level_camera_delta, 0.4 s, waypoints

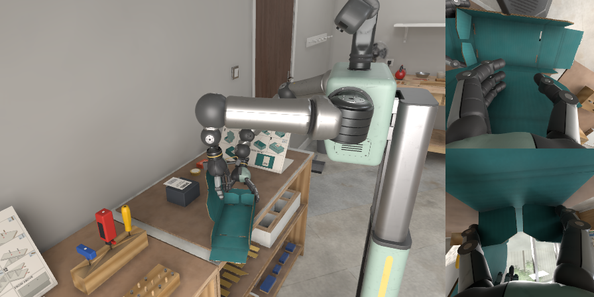R 50 789 1225, -10 70 -70, 99 -1 -15, 126, tips 0 -80 142, 23 67 148, 0 78 144, -23 84 140. L -22 660 1087, 15 99 -4, -15 -2 -99, 50, tips 0 34 145, 23 -33 147, 0 -33 147, -23 -33 147. Base. Camera 1654, -1 40 92, 100 3 0

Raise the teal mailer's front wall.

R501501500500500500500t500509504i500499500m500490504r500497501 L508502480503502512501t500500500i500501499m500500500r500500500
